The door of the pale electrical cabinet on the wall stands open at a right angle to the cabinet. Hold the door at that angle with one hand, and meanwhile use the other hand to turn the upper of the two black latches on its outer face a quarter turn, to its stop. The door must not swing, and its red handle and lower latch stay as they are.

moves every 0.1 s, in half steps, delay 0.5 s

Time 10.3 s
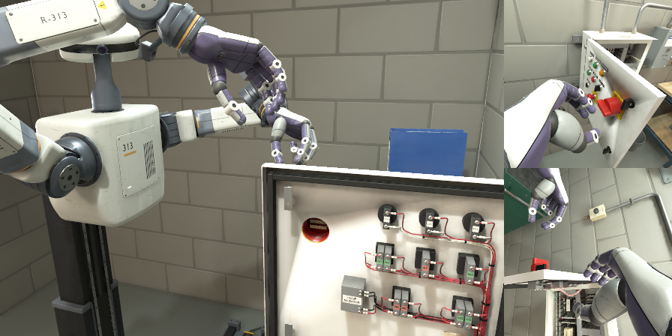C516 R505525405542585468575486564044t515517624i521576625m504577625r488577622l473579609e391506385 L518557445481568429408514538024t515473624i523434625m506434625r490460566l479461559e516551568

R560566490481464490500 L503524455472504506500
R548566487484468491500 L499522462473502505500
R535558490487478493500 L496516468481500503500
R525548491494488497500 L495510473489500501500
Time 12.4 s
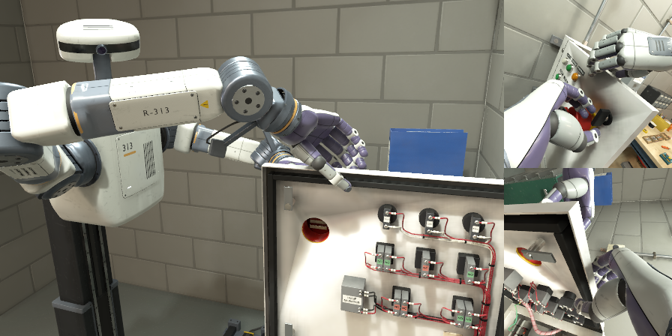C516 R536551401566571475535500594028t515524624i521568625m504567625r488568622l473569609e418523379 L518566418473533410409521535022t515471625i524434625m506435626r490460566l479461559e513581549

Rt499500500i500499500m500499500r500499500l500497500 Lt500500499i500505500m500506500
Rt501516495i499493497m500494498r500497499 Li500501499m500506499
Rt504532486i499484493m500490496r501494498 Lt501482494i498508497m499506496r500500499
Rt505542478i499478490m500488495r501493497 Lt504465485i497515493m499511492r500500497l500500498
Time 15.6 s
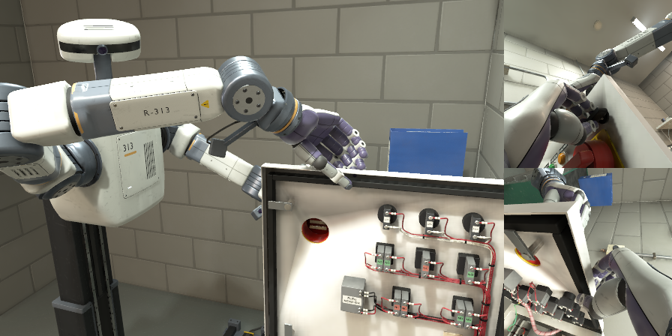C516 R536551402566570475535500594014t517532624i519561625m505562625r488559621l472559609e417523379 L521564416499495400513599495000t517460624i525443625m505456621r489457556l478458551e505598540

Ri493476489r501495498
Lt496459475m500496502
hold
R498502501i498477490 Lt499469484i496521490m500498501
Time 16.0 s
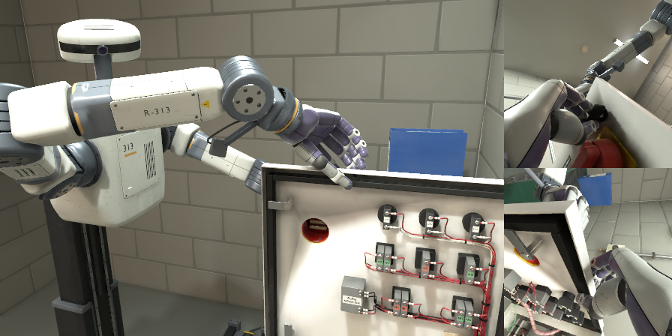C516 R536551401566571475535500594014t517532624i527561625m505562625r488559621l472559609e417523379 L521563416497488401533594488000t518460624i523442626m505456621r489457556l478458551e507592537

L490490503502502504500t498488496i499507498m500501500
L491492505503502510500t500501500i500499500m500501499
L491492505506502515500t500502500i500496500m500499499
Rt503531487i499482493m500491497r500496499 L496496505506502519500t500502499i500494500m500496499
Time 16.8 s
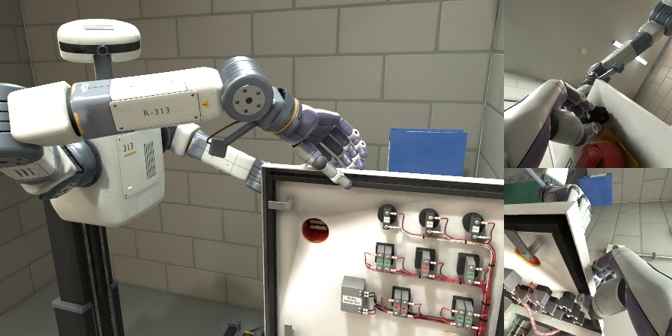C516 R536551402566570475535500594014t516532624i521562625m504562625r488559621l472559609e417523379 L520562416497489401529595489004t519466625i523442625m506453622r489457556l478458551e507592538

R500498500t500483500i500517500m500513500r500516500l498518500 L523504554504500511500t499509501i500491500m500492501r500500504l500500503
R500492500t500481500i500518500m500517500r500524499l500518500 L525502562505500509500r500500502l500500502
R496478502t500486500i500513500r500517500l500514500 L526500568503500505500m500495500r500500502
R489466506t500495500i500504500r500507500l502507500 L526500568502500504500r500500502
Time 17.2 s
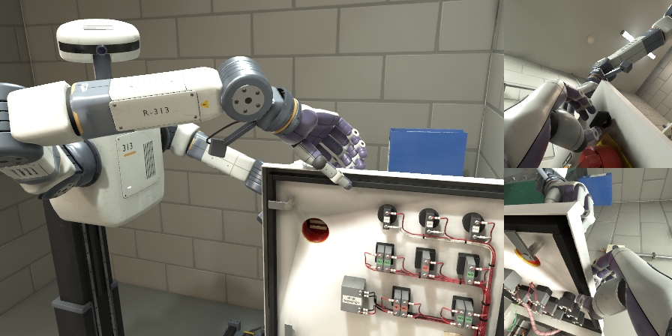C516 R536551402566571475535500594019t516530624i521564625m504564625r487561621l472560609e418523379 L521562419498494400517598493023t516472624i523435626m506434624r490459560l478460554e508595543

R474442512l501505500 L522500561r500500502l501500501
R460422515 L519500551l501500501
R448414517 L513500541r500501501
R444418519 L509500529
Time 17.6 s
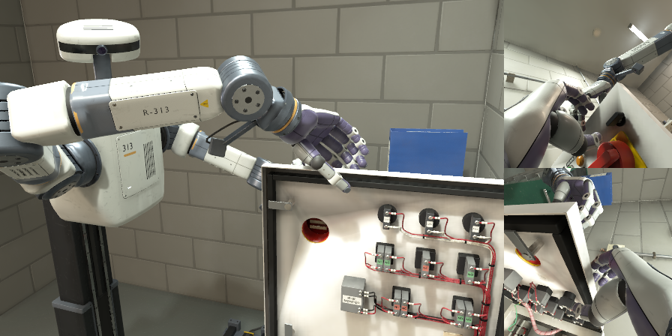C516 R535550402566571475535500594054t516512624i521582625m504581625r487583621l472580609e417522379 L525563431499496400511599496039t515480625i523426626m506426625r490459564l478461558e509595555

R452438517 L507500517
R466460512 L505500509
R484482504
hold
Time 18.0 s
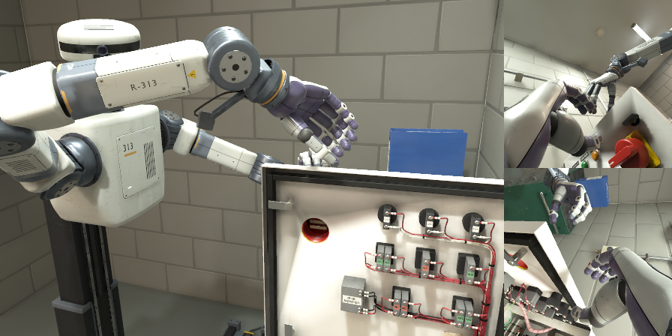C516 R529536404566571475535500594056t515511624i521582626m504583625r487583621l473585609e412518380 L529563441499497400510599496040t515481625i523426626m506426625r490459566l479461559e509594564

hold
L500500500
hold
hold
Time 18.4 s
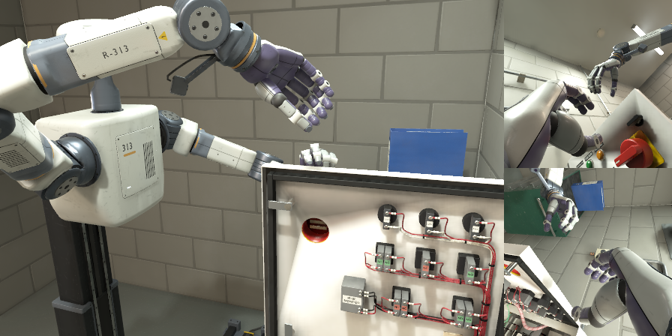C516 R521527407566570475535500594056t515511624i521582626m504583625r487583621l473585609e407515381 L530563444499497400510599496040t515481625i523426626m506426625r490460566l479461559e509594566

hold
hold
hold
hold
hold
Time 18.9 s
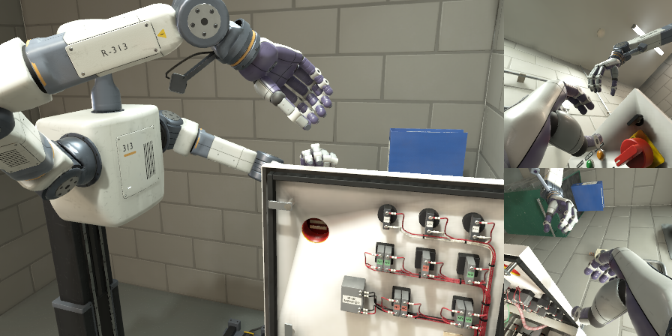C516 R522527407566571475535500594056t515511624i521582626m504583625r487583621l473585609e407515381 L530563444499497400510599496040t515481625i523426626m506426625r490460566l479461559e509594566

hold
hold
hold
hold
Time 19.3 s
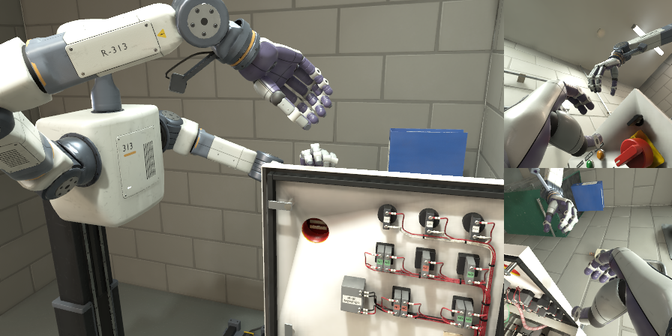C516 R522527407566571475535500594056t515511624i521582626m504583625r487583621l473585609e407515381 L530563444499497400510599496040t515481625i523426626m506426625r490460566l479461559e509594566

hold
hold
hold
hold
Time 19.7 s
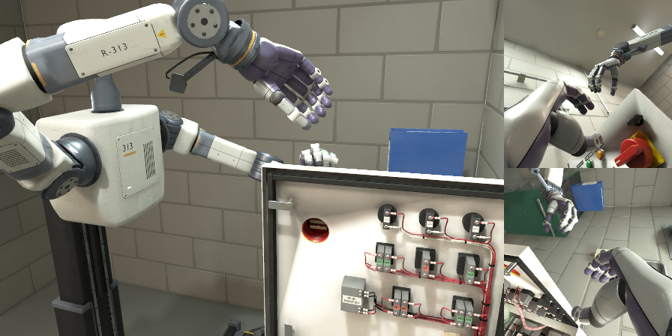C516 R522527407566571475535500594056t515511624i521582626m504583625r487583621l473585609e407515381 L530563444499497400510599496040t515481625i523426626m506426625r490460566l479461559e509594566

done
